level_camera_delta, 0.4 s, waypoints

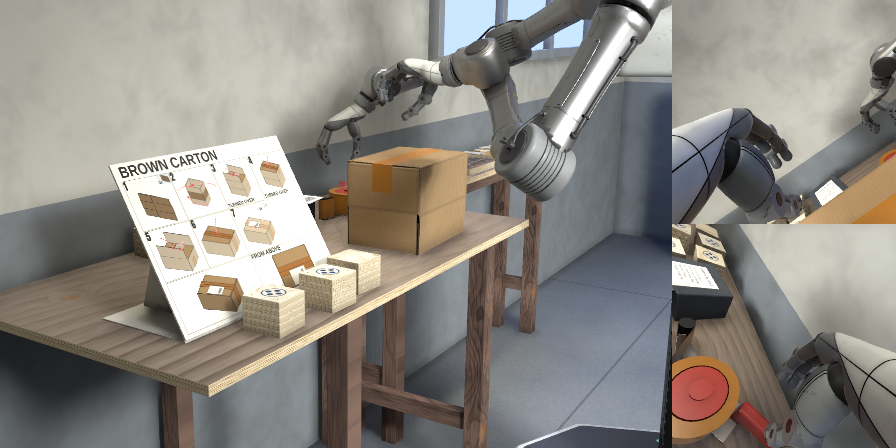R 11 361 2233, -1 100 0, -99 0 -10, 52, tips 13 17 134, 25 85 136, 7 85 136, -11 85 131. L 132 177 1808, -48 80 37, 64 60 -47, 41, tips 14 -22 134, 25 -79 135, 6 -79 135, -11 -81 131. Base. Camera 485, 0 24 97, 100 0 0

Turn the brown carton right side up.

R548497452489514516500t500500500i500500500m500500500r500500500 L464507447512503488510t499504500i500494500m500495500r500496500 B500500500
